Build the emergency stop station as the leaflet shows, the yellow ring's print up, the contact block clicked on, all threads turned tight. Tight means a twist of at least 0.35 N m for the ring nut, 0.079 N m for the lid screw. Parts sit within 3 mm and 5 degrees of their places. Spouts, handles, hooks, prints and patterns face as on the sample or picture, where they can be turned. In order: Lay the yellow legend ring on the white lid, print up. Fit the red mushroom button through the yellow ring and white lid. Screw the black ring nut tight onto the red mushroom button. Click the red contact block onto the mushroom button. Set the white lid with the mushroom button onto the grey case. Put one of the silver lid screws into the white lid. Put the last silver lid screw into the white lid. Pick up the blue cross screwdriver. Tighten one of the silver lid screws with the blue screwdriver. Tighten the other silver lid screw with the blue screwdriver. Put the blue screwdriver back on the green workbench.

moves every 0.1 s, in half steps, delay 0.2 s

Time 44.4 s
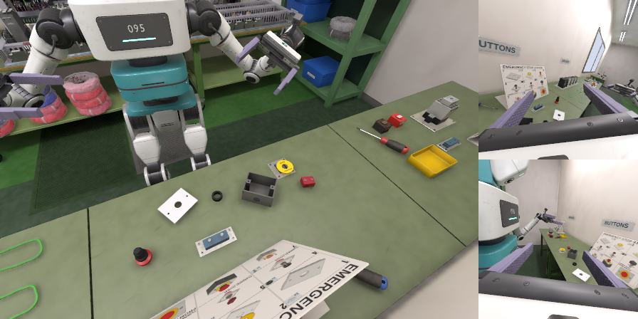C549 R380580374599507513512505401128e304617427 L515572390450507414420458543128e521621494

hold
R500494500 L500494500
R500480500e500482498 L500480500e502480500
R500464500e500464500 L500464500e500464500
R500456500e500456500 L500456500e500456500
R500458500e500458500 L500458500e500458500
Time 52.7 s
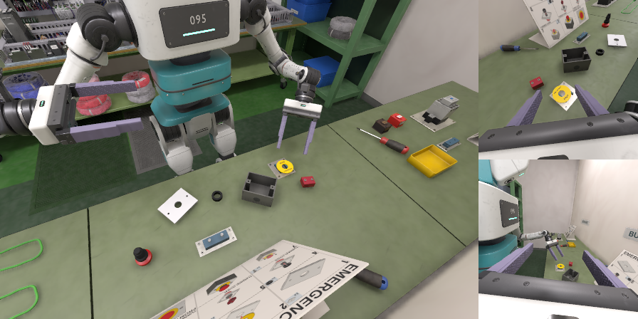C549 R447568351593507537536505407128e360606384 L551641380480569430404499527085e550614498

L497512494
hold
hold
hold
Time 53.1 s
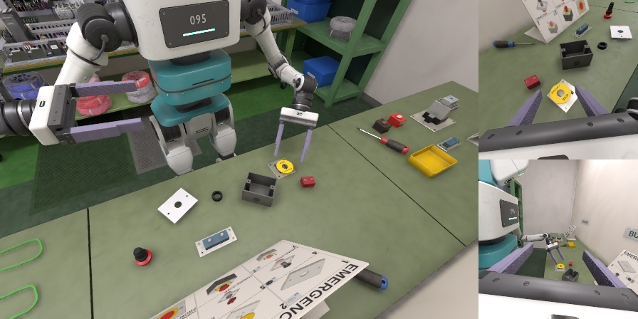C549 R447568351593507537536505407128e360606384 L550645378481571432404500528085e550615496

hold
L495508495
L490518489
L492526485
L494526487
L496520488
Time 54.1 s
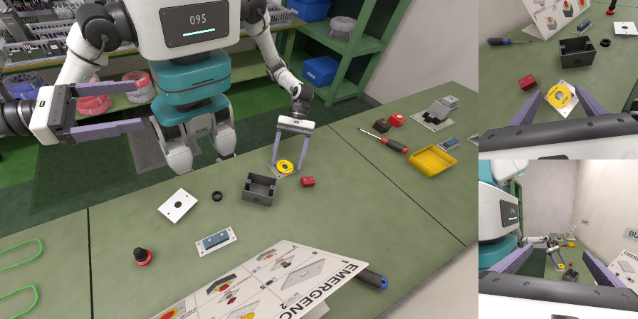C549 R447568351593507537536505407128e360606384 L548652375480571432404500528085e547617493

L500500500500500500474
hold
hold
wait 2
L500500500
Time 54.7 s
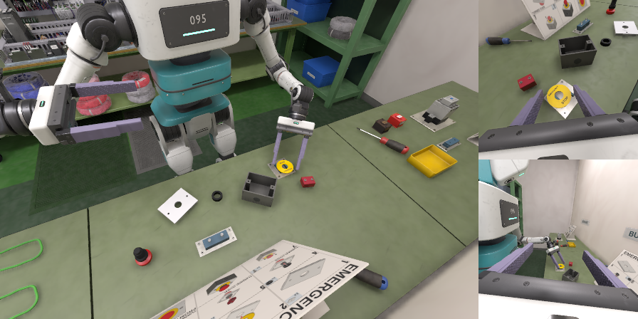C549 R447568351593507537536505407128e360606384 L548652375480571432404500528062e547617493

hold
L500500500500500500496
hold
hold
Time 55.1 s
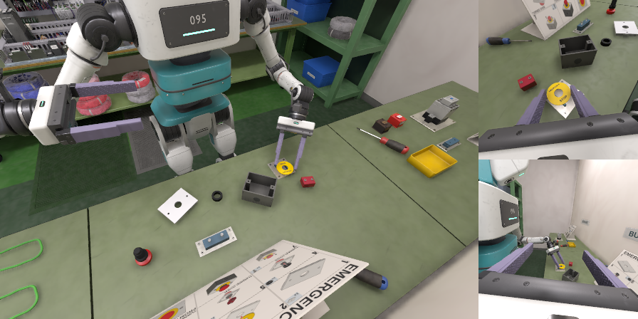C549 R447568351593507537536505407128e360606384 L548652375480571432404500528061e547617493

L500486500
L498470500
R500502498 L496456499
R499508494500504502500 L489446494500504500500
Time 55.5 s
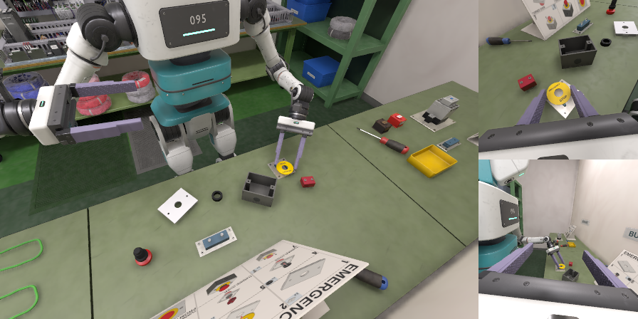C549 R447568351593507537536505407128e360606384 L548650375480570432404500528061e548617493

R499522482499506504500 L467450485500506500500
R499522482498504502500 L468472487500506500500
hold
hold
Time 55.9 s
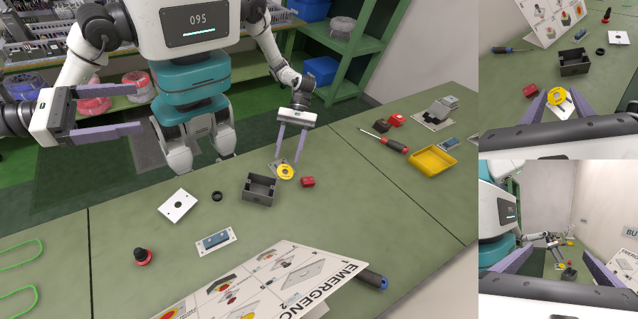C549 R447571349594509534534505406128e360606384 L543640373479570432405500530057e551617489

hold
L502496500504496501500
L506494501509494503528
L510492500511490506500
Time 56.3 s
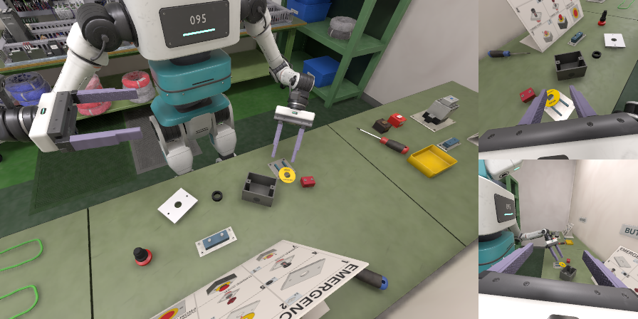C549 R447572348594509534534505406128e360606384 L543640373478571433405500531057e551617488

L512494500513484506500
L514496498515476506500
L514500498517472505500
L515504495514468502500
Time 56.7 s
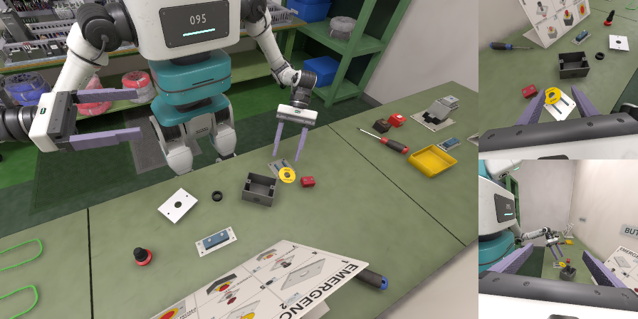C549 R447572348594509534534505406128e360606384 L545638373482576437402494521085e552617483

L513510494512468500500
L509516494508470499500
L507520493504472497500
L507522491501478496500
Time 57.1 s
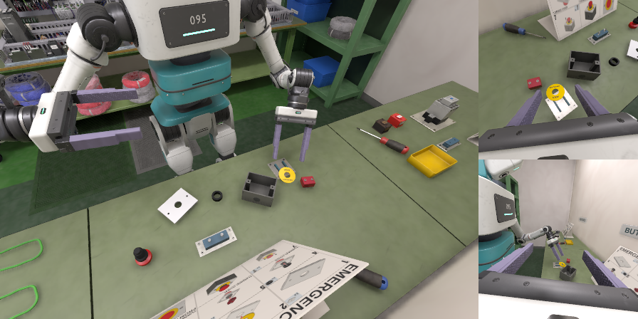C549 R447572348594509534534505406128e360606384 L548639371495582443400491496085e550619477

L505524491501482496500
L503524491500488498500
L501522492500492498500
hold
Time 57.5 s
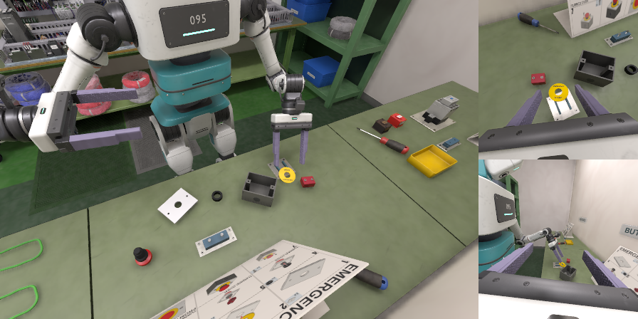C549 R447572348594509534534505406128e360606384 L549644370506583444402494480085e545621475

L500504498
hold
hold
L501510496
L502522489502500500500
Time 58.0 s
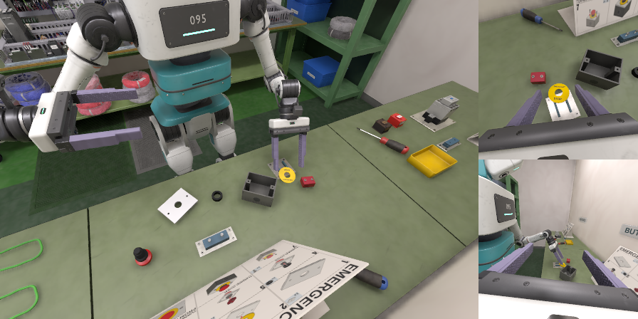C549 R447572348594509534534505406128e360606384 L549647369508582444403494478085e544622475

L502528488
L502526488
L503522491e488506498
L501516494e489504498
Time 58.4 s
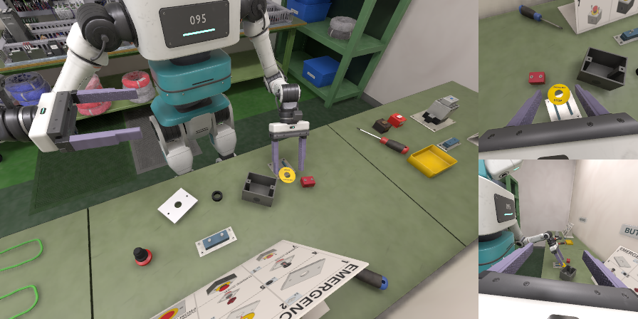C549 R447572348594509534534505406128e360606384 L549651366508583445403495478085e543622474

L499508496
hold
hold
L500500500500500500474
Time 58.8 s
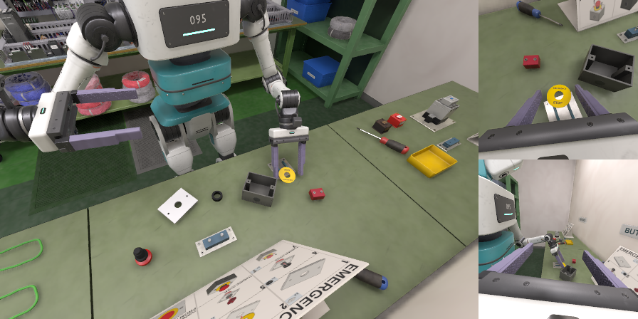C549 R447572348594509534534505406128e360606384 L550654365508583445403495478085e542623474

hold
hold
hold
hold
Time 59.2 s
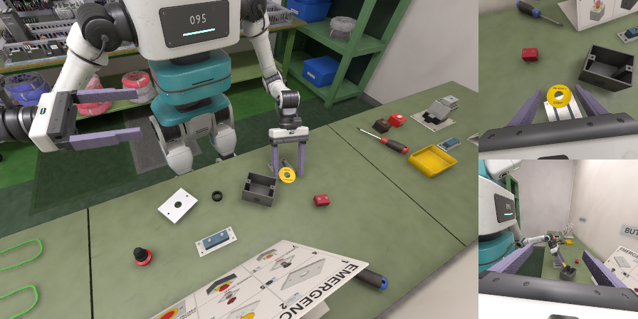C549 R447572348594509534534505406128e360606384 L550654365508583445403495478077e542623474

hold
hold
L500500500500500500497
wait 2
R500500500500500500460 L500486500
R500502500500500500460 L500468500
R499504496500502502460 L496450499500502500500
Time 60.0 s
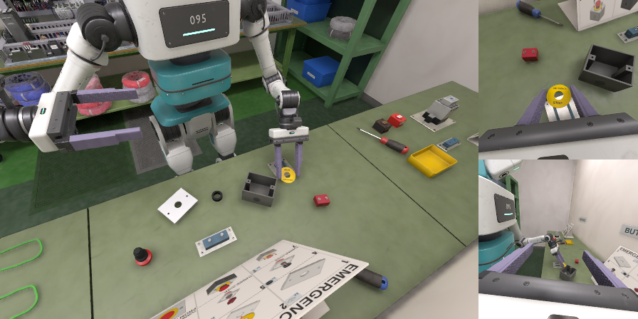C549 R447572348594509534534505406128e360606384 L550654365508583445403495478061e542623473

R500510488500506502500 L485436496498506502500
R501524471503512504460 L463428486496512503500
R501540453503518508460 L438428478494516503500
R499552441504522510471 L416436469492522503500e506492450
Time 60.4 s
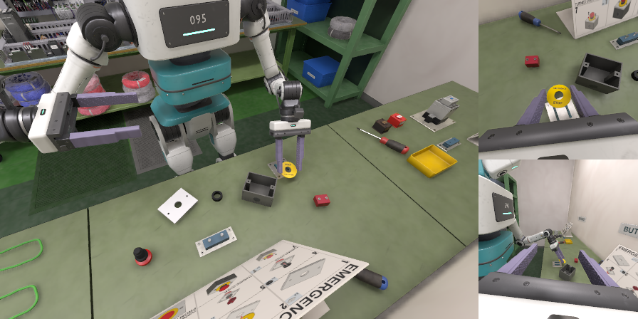C549 R447574346595509531530506405085e360607385 L547642365506582444402494481061e545621468

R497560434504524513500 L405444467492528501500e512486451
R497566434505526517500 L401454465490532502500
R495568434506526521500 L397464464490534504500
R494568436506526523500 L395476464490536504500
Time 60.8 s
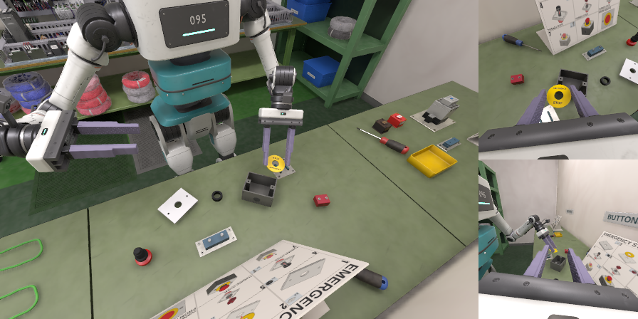C549 R446585333597517515514511402048e359606387 L529628358494579439400492499061e546619457

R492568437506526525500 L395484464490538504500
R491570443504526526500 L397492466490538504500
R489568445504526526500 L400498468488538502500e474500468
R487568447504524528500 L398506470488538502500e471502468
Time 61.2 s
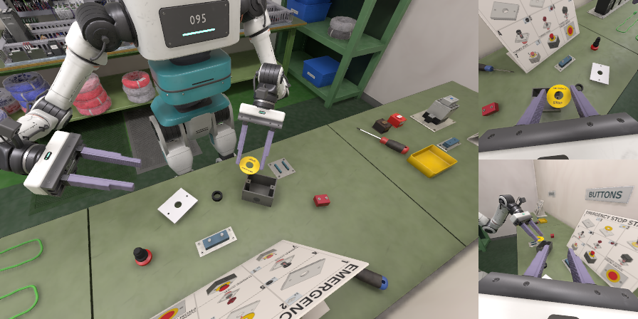C549 R445601319594534498492516402048e356604386 L506624350475574438404491527061e543618448

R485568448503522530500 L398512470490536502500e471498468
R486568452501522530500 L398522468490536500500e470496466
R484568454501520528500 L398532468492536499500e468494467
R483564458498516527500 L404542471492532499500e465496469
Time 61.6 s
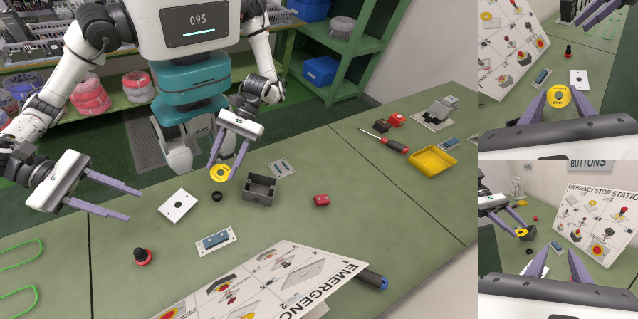C549 R442616308583553484472515405048e354599383 L483626343458570442416494553061e536618441

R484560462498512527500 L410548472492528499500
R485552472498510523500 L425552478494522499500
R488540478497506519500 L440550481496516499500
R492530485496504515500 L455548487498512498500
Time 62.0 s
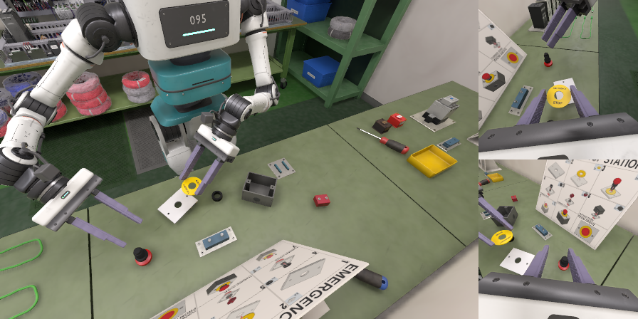C549 R439630299569568475460507409048e353596379 L463635337446567450430498572061e529616434

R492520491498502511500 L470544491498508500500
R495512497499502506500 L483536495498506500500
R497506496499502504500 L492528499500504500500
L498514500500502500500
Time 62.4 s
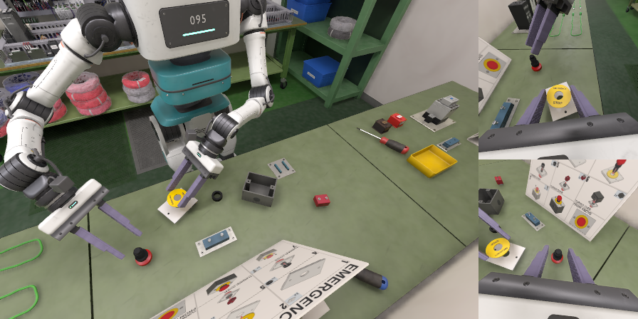C549 R437636296561574472457502410048e354595377 L454645334442567453437500577061e525616432

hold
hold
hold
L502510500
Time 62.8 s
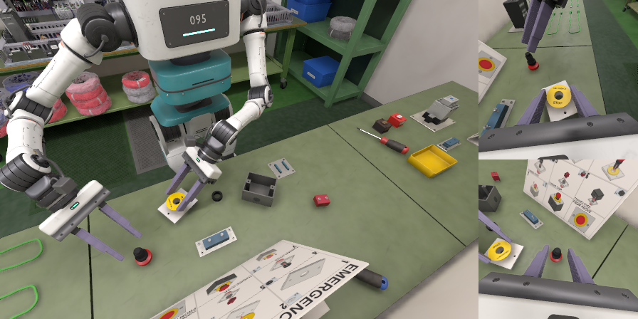C549 R437636296560575471456500410048e354595377 L453648334442567454438500578061e525616432

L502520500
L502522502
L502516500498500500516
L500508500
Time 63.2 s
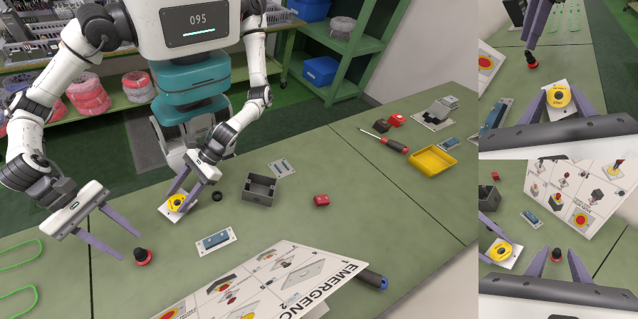C549 R437636296560574471456500410048e354595377 L453651334442567454438500578061e524617433

hold
hold
hold
hold
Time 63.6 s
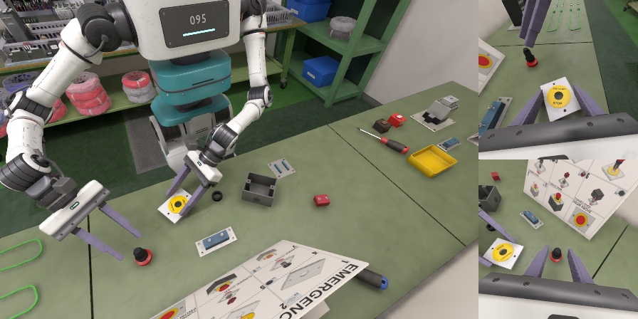C549 R437636296560574471456501410048e354595377 L453652334441566453438501578077e524617434

L502488500
L502476502
L504468501
L504466501e501496496
R498502502498502498500 L502478500e497498496
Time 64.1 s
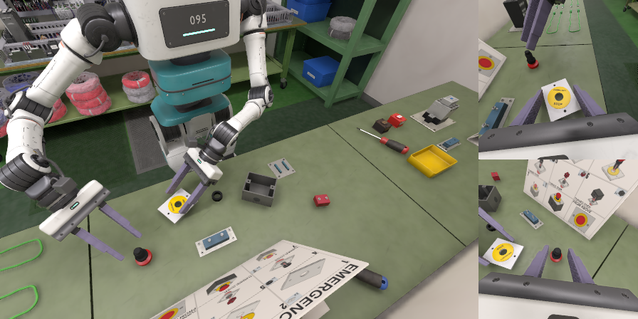C549 R437636296560574471456501410048e354595377 L454648335442566453438501578077e525617433

R495504505497504496500 L500494498500498500500
R495502505 L502500498
hold
hold
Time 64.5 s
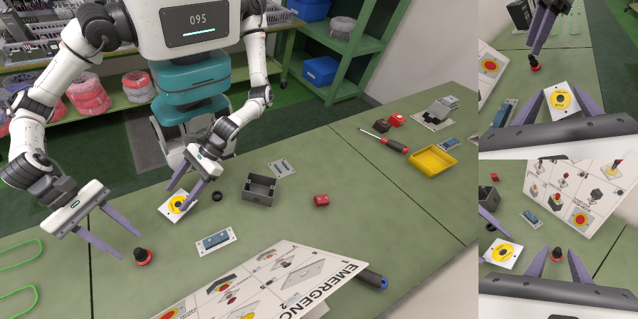C549 R436637297561573469455500411048e353596379 L454645334442566452437501578077e525616433

hold
R506514497
R513530494
R517538491
R519536491
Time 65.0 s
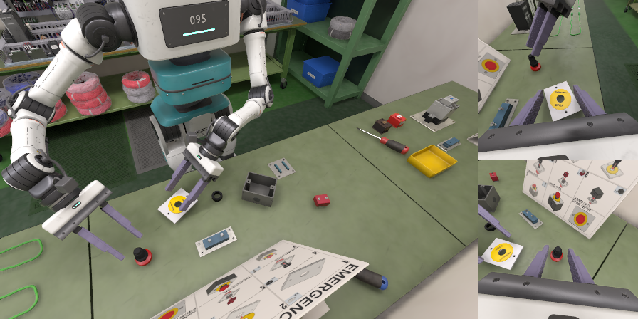C549 R437640296561573469455500411048e354597378 L454645334442566452437501578077e525616433

R515530493
R510522496
R504510497
hold
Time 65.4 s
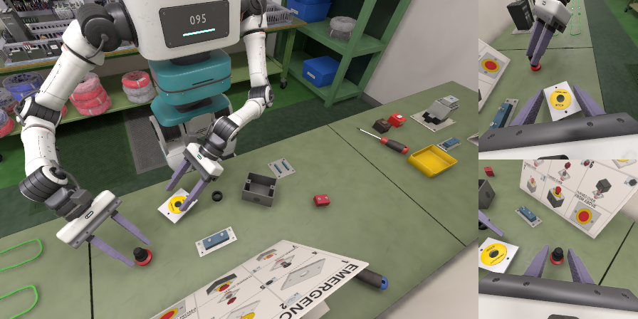C549 R441646294561573469455500411048e358600377 L454645334442566452437501578077e525616433

R500500500
R500500500500500500460
R500500500500500500460
R500500500500500500460
hold
R500500500500500500462
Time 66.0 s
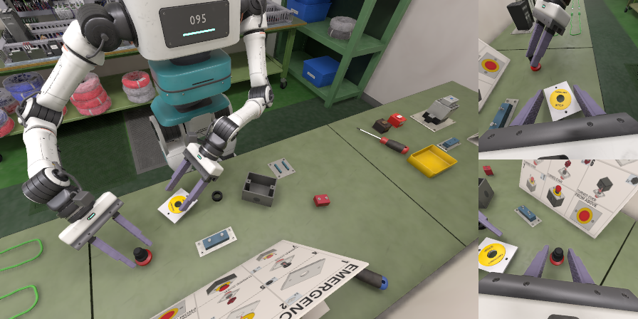C549 R441647294561573469455500411038e358600377 L454645334442566452437501578077e525616433

hold
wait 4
R500486500
R500468500
R503450504502500498500 L502496500498500502500
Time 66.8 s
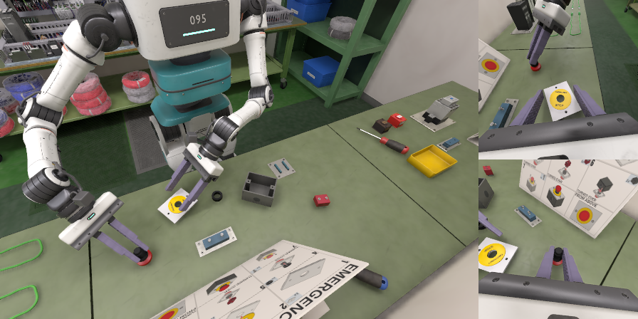C549 R441646294561573469455500411021e358600377 L454645334442566452437501578077e525616433

R507436507505500493500e495488493 L508490499495500505500
R521422519512498486500 L524476498489502510500
R536414533519498479500 L538458498484502517488
R543416540522500474500 L546448499479502522500
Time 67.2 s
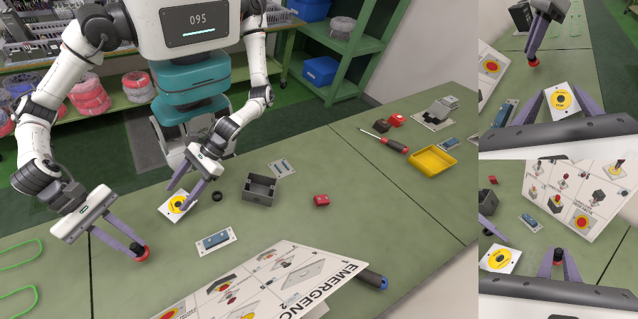C549 R442634295563572471455504411021e356597375 L456643334440563451437501578077e527617435

R545426541521500470500 L547446501476502526500
R545434539521498468500 L543446503476502528500
R543440538523498468500 L541446505478500528500
R540444536521498468500 L539446506476500528500e504516540
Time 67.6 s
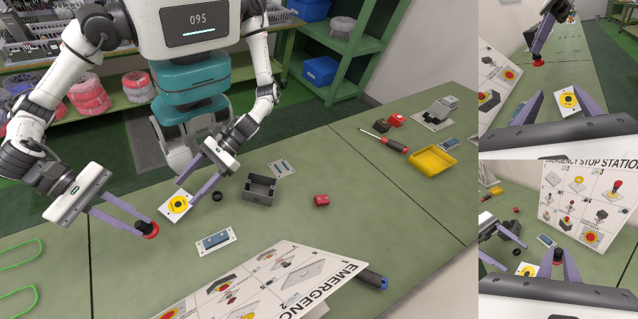C549 R451617304577561482458527413021e357597374 L466632334430544443438503578066e535619444

R540446536521496468500 L538448508477500530500e494516537
R538448536521496468500 L538446510477500530500e489514532
R538448536521496466500 L538444510477500530500
R538450536519494467500 L536444512477500532500
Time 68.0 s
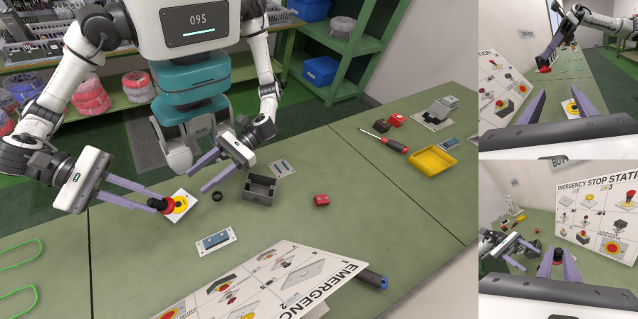C549 R460605312590543493469550419021e361603376 L474620336424517438437503578065e535622452

R538450534517492469500 L537442514477500532500
R538450536518492471500 L537440514477500530500
R538452536516492471500e538534510 L533438515478498528500
R534456535512492474500 L529442514480498526500
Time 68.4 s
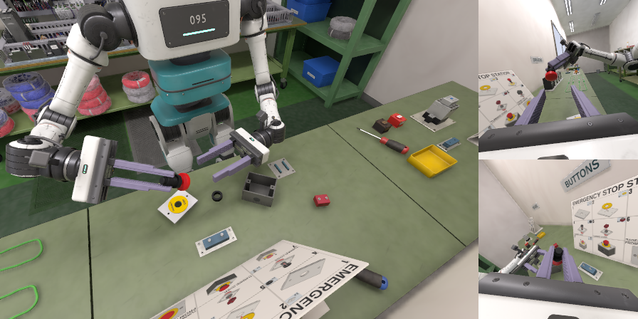C549 R468594320598521502487566426021e367609378 L483608339423489437437502577065e530625456

R531460531508492476500 L522446511484498525500
R527466526505492481500 L513448504487498520500
R522474523504492485500 L502454500490500516500
R512484514502494489500 L495466495492500511500
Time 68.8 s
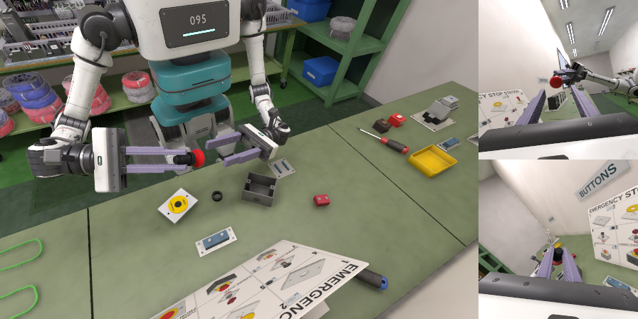C549 R476584327600502509505573432021e374615380 L489595341428466439435500576065e524626456

R505492507501498494500 L490478491495500507500
L491490493
hold
hold
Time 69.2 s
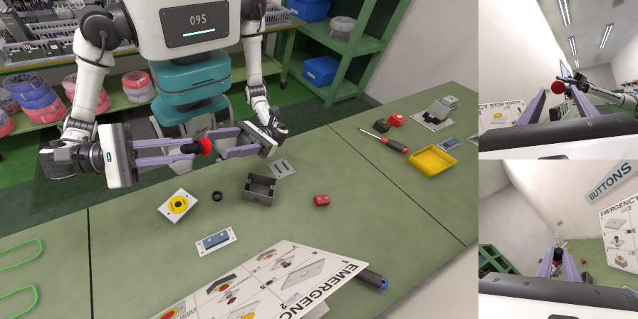C549 R478581330599495512512574433021e377616381 L488589340431458441435499576065e521626453

hold
L490494491498500500500
L479486483
L474482478
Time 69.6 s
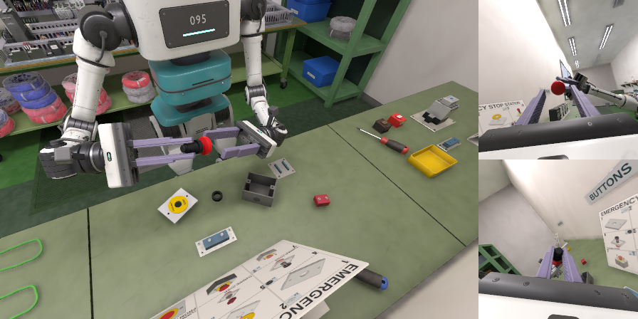C549 R478581330599495512512574433021e377616381 L487588339431457441435499576065e521626453

L474484476
L477486481
L484490486
hold
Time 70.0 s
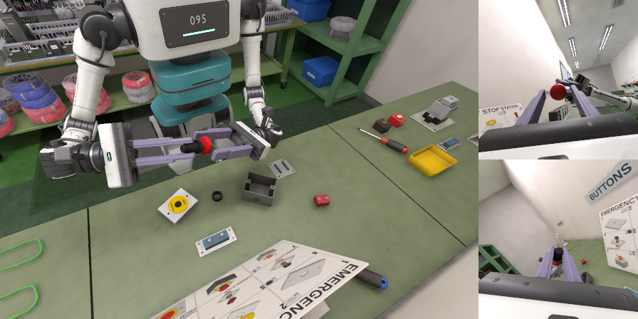C549 R478581330599495512512574433021e377616381 L481585335431457442435500576065e519625448

hold
L500502500500500500460
L500500500500500500460
L500500500500500500460
L500500500500500500460
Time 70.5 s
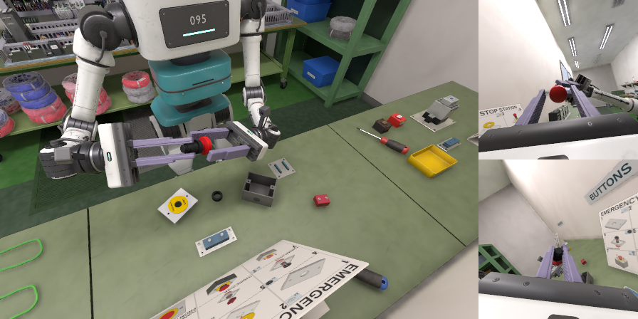C549 R478581330599495512512574433021e377616381 L480584334431457441435500576065e518625447

L500500500500500500490
L500500500500500500490
L500500500500500500490
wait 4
R502500500500500500522
hold
hold
R500500500
hold
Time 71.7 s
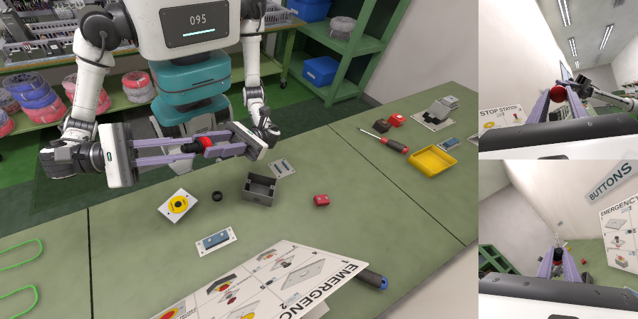C549 R478581330599495512512574433021e377616380 L480584334431457441435500576040e518625447

hold
R492500499
R479500497
R465504496
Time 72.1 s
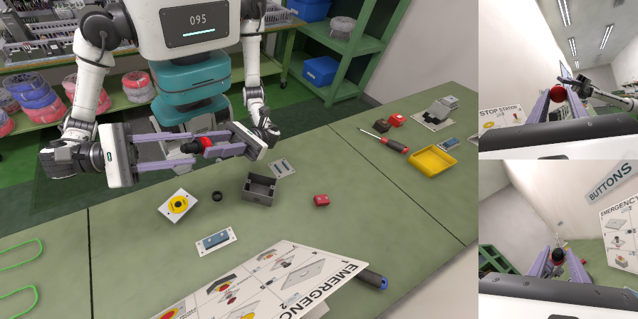C549 R478581330599495512512574433043e376616381 L480584334431457441435500576040e518625447

R450510494498502502500
R448532490493506505500
R460566490485510510500
R473588494478512516540
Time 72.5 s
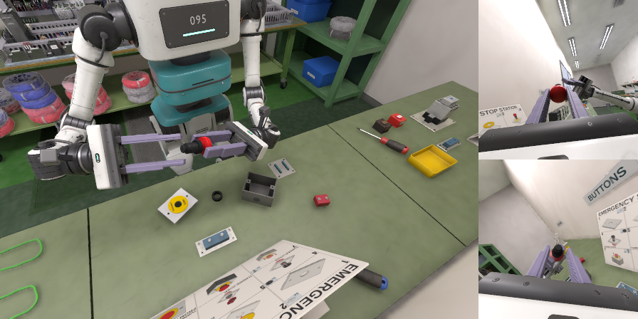C549 R469583329599496510510573432043e372615385 L480584334431457441435500576040e518624447

R479596497475516518540e493512556
R484592499475518520540e494510562
R486584502477518522540e492506560
R487576504477518522540
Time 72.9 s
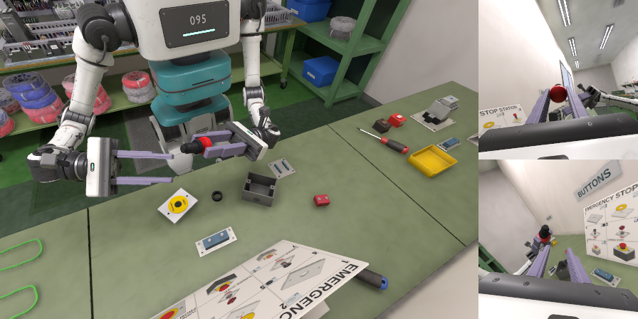C549 R463602327600509499494561421053e369617397 L480584334431457441435500576040e518624447

R485570507478518524540
R485566508480518526500
R484564511482518525500
R484562513482516525500
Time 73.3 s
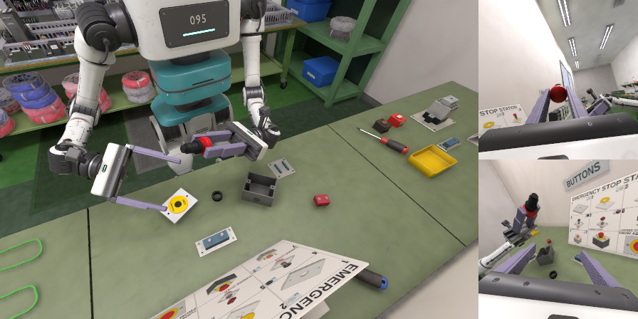C549 R460618328595525483473544414123e367617410 L480584334431457441435500576040e518624447

R482558515482516527500
R481556519484516529500
R479554522486514529500
R479550522488512526500e514494559
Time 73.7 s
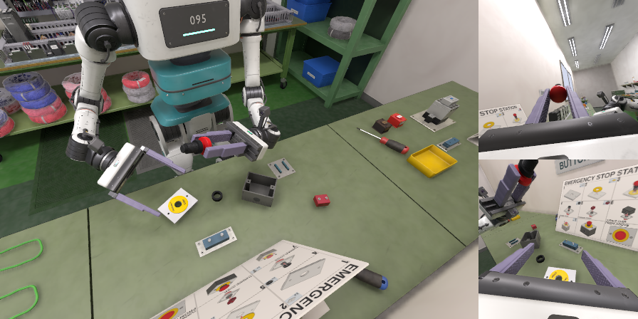C549 R456632331586539466455524414123e366615423 L480584334431457441435500576040e518624447

R480544524492512524500
R481536523493510521500
R485532521497508517500
R488528516498506514500
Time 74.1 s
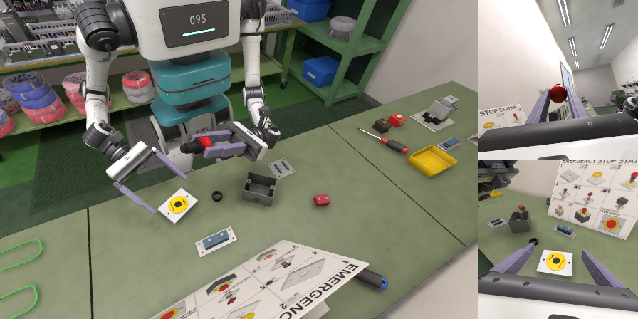C549 R452642337573551455444508418123e369613435 L480584334431457441435500576040e518624447

R495520509498504511500
R501512504499502506500
hold
R500500500
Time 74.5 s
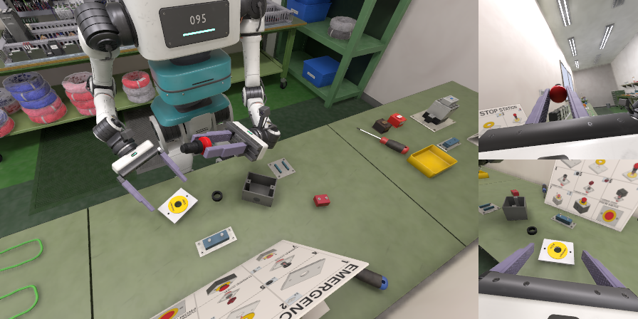C549 R450647339566557451440500420123e372613440 L480584334431457441435500576040e518624447

hold
hold
R505512495
R511522490
R515526490
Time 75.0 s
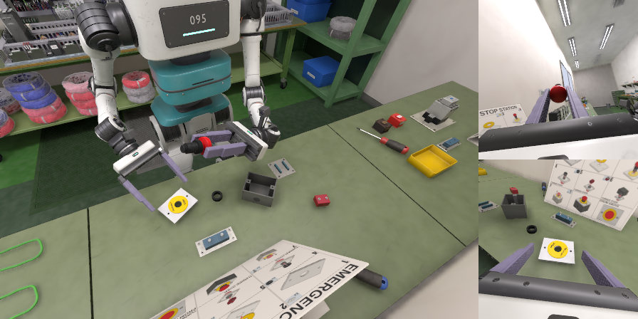C549 R450647339566557451440500420123e373614439 L480584334431457441435500576040e518624447

R515526490
R511520490
R509514492
R504508497
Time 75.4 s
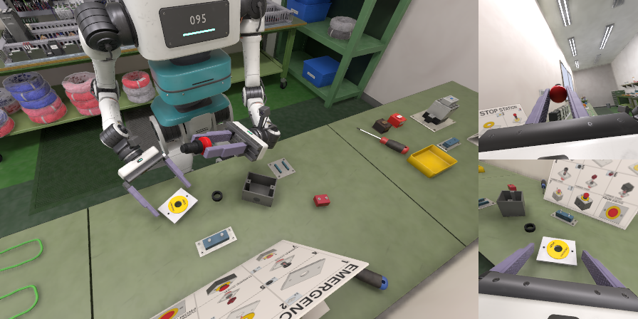C549 R453653337566557451440500420123e375616437 L480584334431457441435500576040e518624447

hold
hold
R500500500500500500460
R500500500500500500460
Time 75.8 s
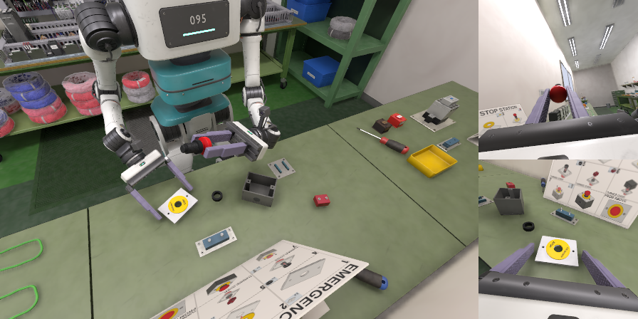C549 R454654336566557451440500420123e376616437 L480584334431457441435500576040e518624447

R500500500500500500460
R500500500500500500460
R500500500500500500460
R500500500500500500490
R500500500500500500490
